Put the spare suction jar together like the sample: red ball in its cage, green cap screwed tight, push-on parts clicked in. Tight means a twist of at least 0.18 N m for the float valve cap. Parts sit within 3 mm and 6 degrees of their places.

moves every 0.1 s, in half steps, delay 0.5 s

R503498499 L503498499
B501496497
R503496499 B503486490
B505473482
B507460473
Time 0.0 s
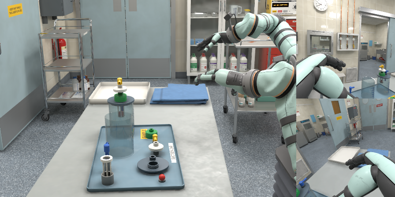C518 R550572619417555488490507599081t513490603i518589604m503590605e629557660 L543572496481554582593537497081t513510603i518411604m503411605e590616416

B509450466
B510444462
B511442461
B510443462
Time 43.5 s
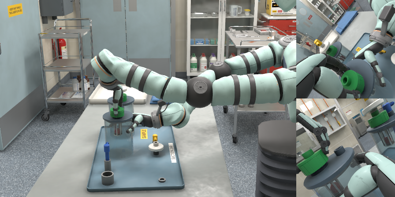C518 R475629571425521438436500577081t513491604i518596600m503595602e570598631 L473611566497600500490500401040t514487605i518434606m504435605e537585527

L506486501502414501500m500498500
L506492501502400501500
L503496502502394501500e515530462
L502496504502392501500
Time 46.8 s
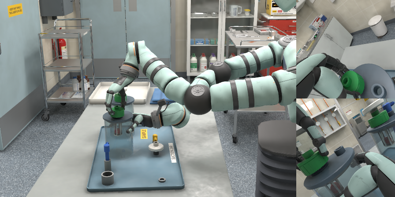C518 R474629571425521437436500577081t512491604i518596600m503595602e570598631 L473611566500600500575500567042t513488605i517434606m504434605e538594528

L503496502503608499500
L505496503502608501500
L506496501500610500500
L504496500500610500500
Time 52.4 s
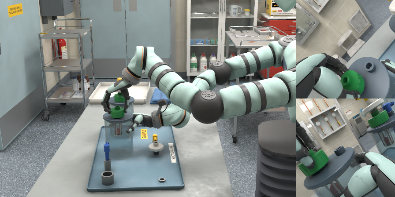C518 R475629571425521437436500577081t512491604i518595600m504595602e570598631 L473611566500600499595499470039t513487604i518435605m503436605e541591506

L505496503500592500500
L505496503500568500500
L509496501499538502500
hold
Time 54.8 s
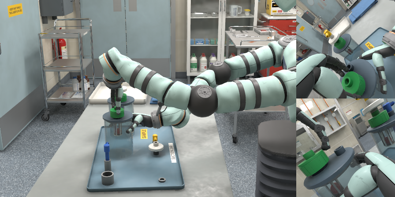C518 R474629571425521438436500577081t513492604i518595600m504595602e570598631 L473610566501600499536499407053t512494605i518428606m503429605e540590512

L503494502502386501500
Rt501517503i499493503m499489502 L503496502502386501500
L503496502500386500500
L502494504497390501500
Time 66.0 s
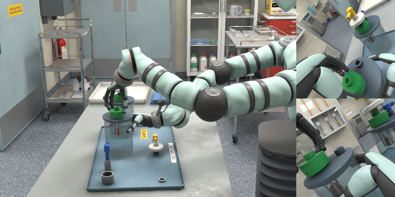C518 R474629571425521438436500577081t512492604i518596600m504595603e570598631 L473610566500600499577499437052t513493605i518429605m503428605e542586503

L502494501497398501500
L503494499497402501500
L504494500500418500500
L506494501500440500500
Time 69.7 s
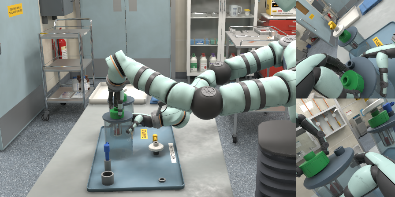C518 R474629571425521438436500577081t513491604i518596600m503595603e570598631 L473612566500600500526500404039t514486605i518435605m503435605e540587509

hold
L507496504500498500500t499485497i499510499m501505499
L507496504500496500500t500495500i500503500m500502500
L506498501500496500500t501500500i500499500m500499500
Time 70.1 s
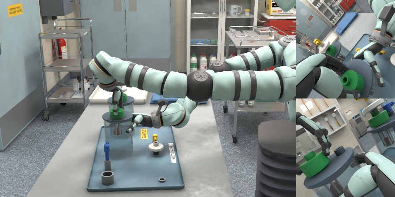C518 R474629571425521438436500577081t513492604i518596600m503595603e570598630 L473612566500600501488501401039t514486604i518435605m503434605e537580527

Lt500501500i500498500
L506498501500498500500t500501500i500498500m500498500
L505496503500492500500t500502500i500497500m500497500
L503488502499466502500t500505500i500495500m500494500
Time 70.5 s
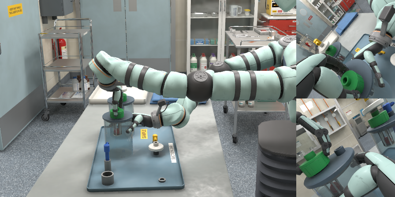C518 R474629571425521438436500577081t513492604i518596600m503595603e570598631 L473612566500600501489501401039t513487604i518435605m503434605e537580526

L504484500499440502500t500505500i500496500m500496500
L505488499500418500500
L504494500501402498500t500501500
L503496502502396501500i499500500
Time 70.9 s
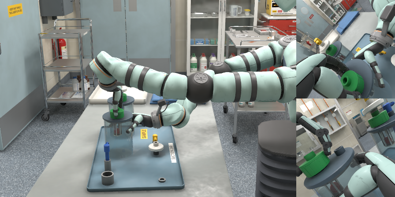C518 R474629571425521438436500577081t512492604i518596600m503595603e570598631 L473612566501600501493501400045t513490605i518432605m503432605e537582524

L502496504502396501500
L502494504502396501500
L502494504502396501500
L502496501502394501500
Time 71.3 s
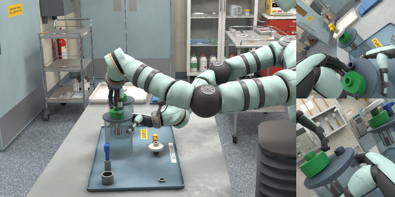C518 R474629571425521438436500577081t512492604i518596600m503595603e570598631 L473611566500600499541499409053t513494605i518429605m503428605e539586510

L502496501500394500500
L502496501500394500500
L502496501500394500500
L503494502498394499500
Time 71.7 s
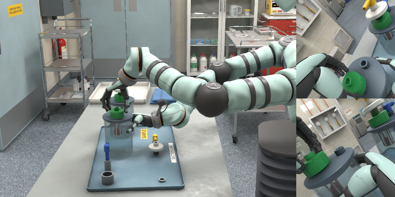C518 R474629571425521438436500577081t512492604i518596600m503595603e570598631 L473610566500600500594500466052t513494605i517429605m503428605e542583502

L503494502498398499500
L504494500498416499500
L506496501498436499500
L506496501499464502500e507490555
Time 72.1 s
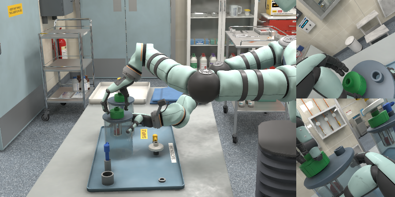C518 R474629571425521438436500577081t512492604i518596600m503595603e570598631 L472611566499600501585500552052t513494605i517429605m503428605e538575518

hold
hold
hold
L507504500501504498500t499498500i500503500m500503500
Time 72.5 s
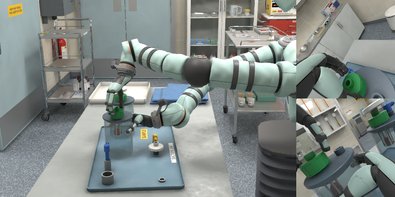C518 R474629571425521437436500577081t512492604i518596600m503595603e570598631 L472610566500600500542500591052t513494605i517429605m503428605e537571534

L507510500501506498500t499492500i500508500m500508500
L507506500500504500500t500488500i500511500m500511500
L506500501500508500500t500497500i500502500m500501500
L504496500500532500500t501492499i500503499m500500499
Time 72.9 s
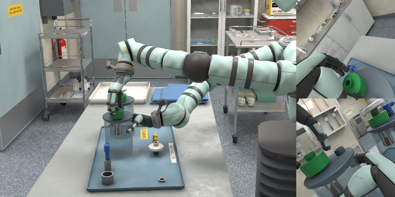C518 R474629571425521438436500577081t512492604i518596600m503595603e570598631 L472610566499600499532501595052t513494605i517429605m503428605e538569540

L504498500500560500500t501484497i500508498m500501498
L504498500500584500500t501481497i500512498m500504499
L504498500500598500500t500479496i500515498m500507499
L503498502500604500500
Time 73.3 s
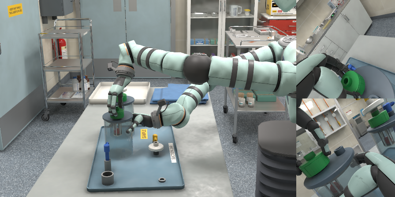C518 R474629571425521438436500577081t512492604i518596600m503595603e570598631 L472612566500600500536500593041t513489605i517435606m503436605e538570538

L503496502500606500500i500516497m500507499
L503498502503608499500
L503498502503606499500
L503498502500606500500
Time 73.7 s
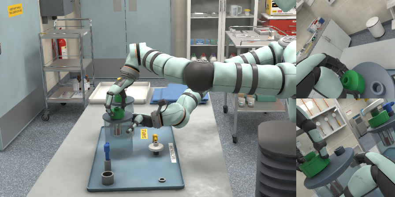C518 R474629571425521438436500577081t512492604i518596600m503595603e570598631 L473612566500600500576500565039t514487604i518434605m503435604e537572525

L503496502500608500500
L503496502502606501500
L504498500503604499500
L504498500501606498500
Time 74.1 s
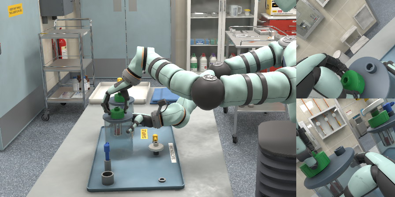C518 R475629571425521437436500577081t512492604i518596600m503595603e570598631 L473612566501600500598499481039t512487605i518435605m503436605e541580504

L503496502500604500500
L505496503501586503500
L506496501501562503500
L506496501500534500500
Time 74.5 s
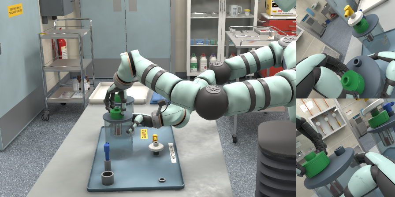C518 R475629571425521437436500577081t512492604i518596600m503595603e570598631 L473612566501600500562500422039t512487605i518435605m503436605e542585502

hold
L507496500497500501500t503479495i499515497m501507498
hold
hold
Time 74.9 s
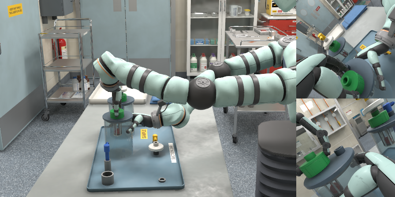C518 R474629571425521438436500577081t512492604i518596600m503595603e570598631 L473612566501600501497501400039t512487605i518435605m503436605e538583519

hold
L506496501500498500500t502484497i499511498m500505499
L509496501500496500500t501495500i500504500m500502500
L509496501499496502500t500501500i500499500m500499500
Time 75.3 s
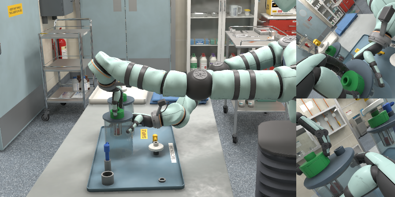C518 R475629571425521438436500577081t512492604i518596600m503595603e570598631 L473612566501600501488501401039t512487605i518435605m503436605e537579527

Lt500501500i500499500m500499500
L504498500500498500500t501501500i500498500m500498500
L504496500500492500500t501502500i500498500m500498500
L504490500500468500500t501505500i500494500m500494500
L504484500500442500500i500495500
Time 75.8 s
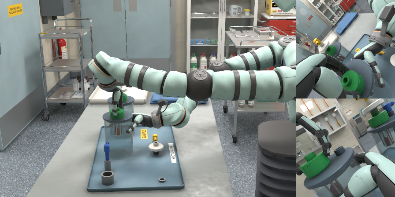C518 R475629571425521437436500577081t512492604i518596600m503595603e570598631 L473612566501600500489501401040t512488604i518435605m503436605e537580526

L504488500500422500500t500503500i500497500
L503492502500408500500t500501500
L504496505502402501500
L504496505502402501500
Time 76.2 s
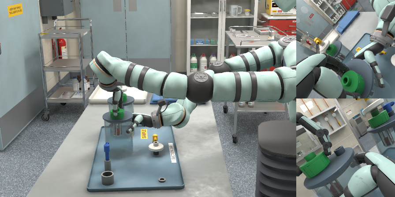C518 R475629571425521437436500577081t512492604i518596600m503595603e570598631 L473612566501600500496500400045t512490604i518432605m503433605e537583519

L503496502502402501500t500499500
L502494501500400500500
L501496503500400500500
L501496503500402500500
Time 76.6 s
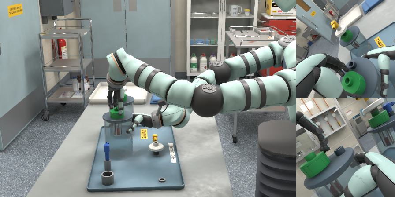C518 R474629571425521438436500577081t512492604i518596600m503595603e570598631 L473611566501600499547499412053t512494604i518428605m503428605e540585506

L502496501500400500500
Rt499516502i499493502m501489501 L502494501499402502500
L503494502497420501500
L504494500497440501500
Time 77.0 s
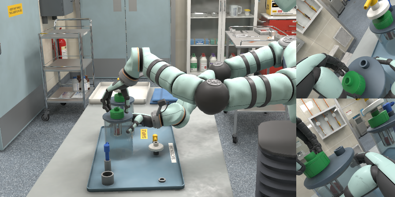C518 R475629571425521438436500577081t512492604i518596600m503595603e570598631 L473611566501600500597499477052t512493604i518428605m503428605e541578504

L504496500500466500500
L504496500500490500500
hold
hold
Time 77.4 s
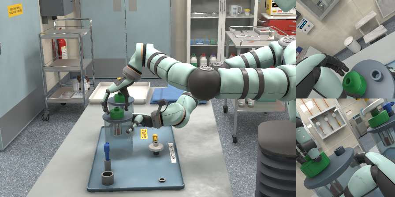C518 R474629571425521438436500577081t512492604i518596600m503595603e570598631 L473611566500600501591500541052t512493604i518428605m503428605e538574514

L503504502500502500500t500497500i500502500m500503500
L501510503500506500500t500492500i500508500m500508500
L502506501t500496500i500505500m500506500
L504500500500508500500t501494500m500501500
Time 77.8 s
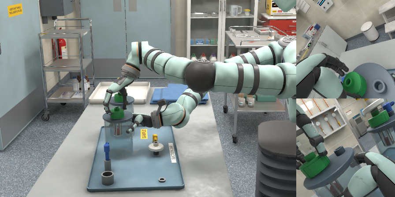C518 R474629571425521438436500577081t512492603i518595600m504595602e570598631 L473610566499600500576501564052t512493604i518428605m503428605e537571522

L503498502500530500500t501488498i499505499m500501499
L503498502500556500500t501480497i499510499m500503499
L503496499500580500500e510518439
L503496499500596500500t501479496i500513498m501508499
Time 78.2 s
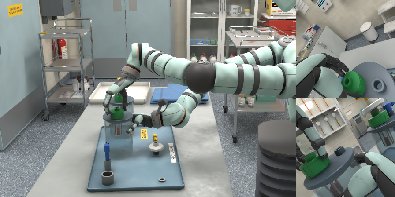C518 R474629571425521438436500577081t512492603i518595600m504595602e570598631 L472612566499600500578500562045t512490605i518433606m503433605e537573521

L503498499500600500500i500514497
L503498502502598501500t498480495
L502496501502582501500t498479495
L502496501502562501500t497479495
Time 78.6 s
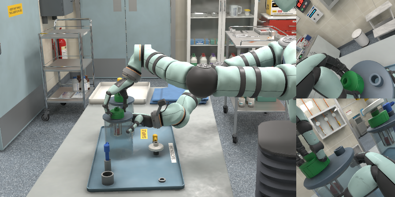C518 R474629571425521438436500577081t512492603i518595600m504595602e570598630 L473612566500600500593500536040t514486604i517434605m503434605e539575512

L502496504502534501500
Lt493480495
L503496502500504500500
Lt491480495
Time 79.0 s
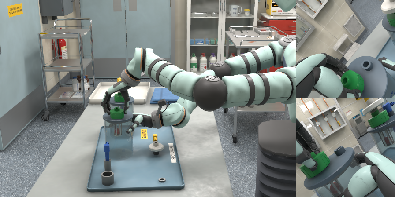C518 R475629571425521438436500577081t512492603i517595600m504595602e570598630 L473612566500600500596500473039t516486605i518435605m503435605e542579503

hold
Rt499516503i501494503m500489502
Lt490480495
hold
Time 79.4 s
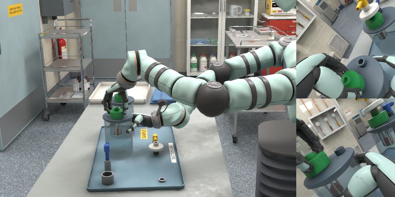C518 R474629571424521438437500578081t513492603i517595600m504595602e570598630 L473612566500600501585500447038t519486604i517435605m503436605e542582501

Lt489480495
hold
hold
hold
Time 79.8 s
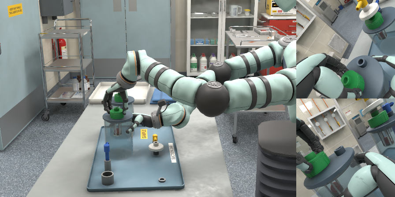C518 R474629571424521438437500578081t512492603i518596600m504595602e570598630 L473612566500600501585500447038t518486604i517435605m503435605e542582501

hold
Lt489480495i501513498m501507498
hold
hold
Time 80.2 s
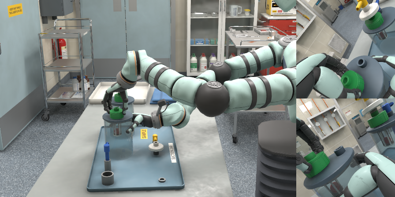C518 R474629571424521438437500578081t513492604i518596600m504595602e570598630 L473612566500600501585500447038t516486604i517435605m503435605e542582501

hold
hold
hold
hold
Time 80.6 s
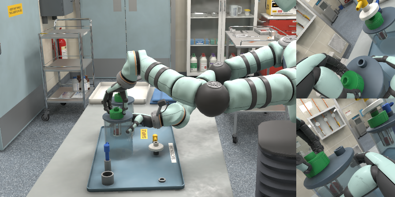C518 R474629571424521438437500578081t513492604i518596600m504595602e570598630 L473612566500600501585500447038t515486604i517435605m503435605e542582501

Rt499515502m500490502 Lt493481496
Rt499507501i500497501m500495501 Lt495491498i500506499m501504499
R505496503t500499500i500501500m500501500 Lt500501500i500499500m500500501
Rt500499499i500501499m500501499 L504494500m500499500
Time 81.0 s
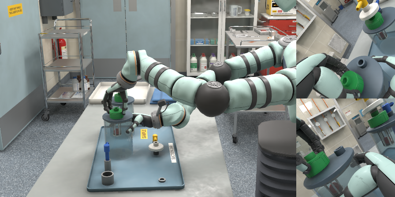C518 R474629571424521438437500578081t513492604i518596600m504595602e570598630 L473612566500600501585500447039t514486604i518435605m503434605e542582501

R505496503t500499499i500502499m500502499 Lt499501500i500498500m500498500
Rt500499499i500502498m500502498 L503496502t499502500i500498500m500498499
Rt500497498i500504497m500504497 L503492502t499503500i500497500m500497500
R505496503t500489495i500509493m500509494 L503474502t499507500i500494500m500494500
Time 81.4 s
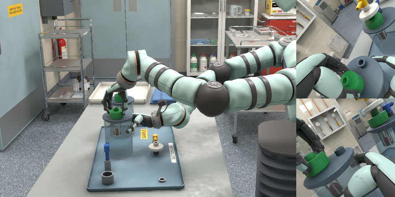C518 R474629571424521438437500578081t513492603i518596600m504595602e570598630 L473612566500600501585500447039t514486605i518435605m503434605e542582501

R509494505t499485491i500511492m500510493 L506454501499500502500t499506500i500496500m500496500
R520492516t498487493i500507495 L515446502501500510500t499504500
R536488530t500492494i500502499 L530452504505502519500t499501500
R551482539t501496496 L559490506509504533500
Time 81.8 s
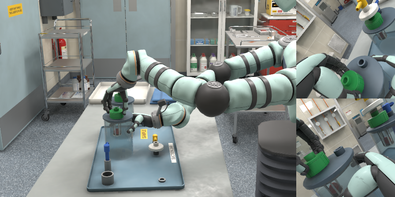C518 R475629572425521438436500577081t513489602i518598598m504597601e570598631 L473612566500600501584500446044t514488605i518432605m503432605e542582501

R559478546 L586530508512504539500
R566478550500498500500 L600546512509506524500
R572474555500494500500 L597552512501508498500
R576472560500490500500 L584562514491508472500
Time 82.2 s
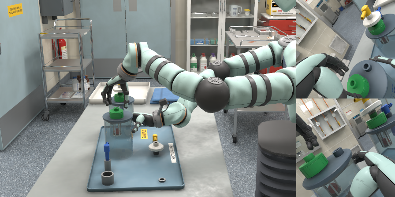C518 R476629573425521438436500577081t512476595i518608591m503607594e569597635 L474605566497600501584503446054t513494605i518427605m503427605e543578500

R576472565500490500500 L570570515484506456500
R574472568500490500500 L545584510488504465500
R570470571501490498500 L521590503494502483500
R564470574501488498500 L510574499497500494500
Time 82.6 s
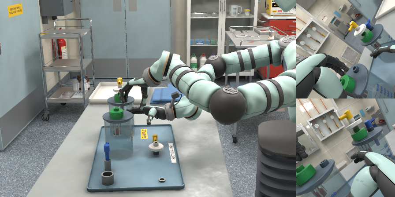C518 R488625582425521437436500577081t513472591i518607592m503608593e569596653 L489608568474596508579525445054t513494605i518427605m503427605e550583486

R556468579502488501500 L505550499
R549468586502488501500 L503526502
R545470591500488500500
R535470594500490500500
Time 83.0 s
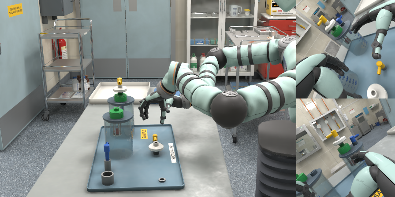C518 R505620597430522432431500572081t513472591i518607592m503608593e575592674 L504624570497600501580503440054t513494605i518427605m503427605e550585486

R530470596501490498500
R525470593501490498500
R523474585501492498500
R521480563500494500500
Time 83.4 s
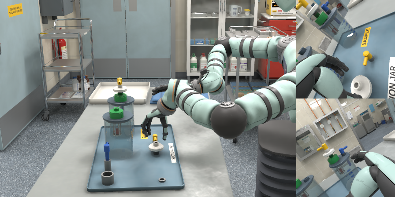C518 R518613616436523426424500565081t513472591i518607592m503608593e592579699 L505637570500600500580500440054t513494605i518427605m503427605e551592487

R520484542
R511490520
R504496505
hold
